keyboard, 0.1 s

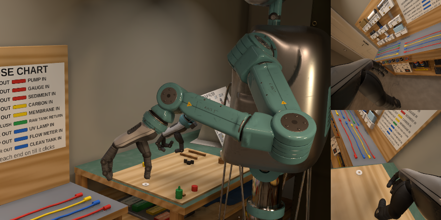R 37 542 1695, 1 100 1, -97 1 25, 24, tips 17 20 106, 17 74 108, 6 43 74. L -79 379 1006, 0 100 -1, 100 0 8, 77, tips 15 -1 124, 24 -93 126, 7 -93 126. Base. Camera 658, 1 21 98, 100 -3 0

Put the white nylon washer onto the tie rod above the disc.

R> a17 f7 s16 q1 x1 L> x1
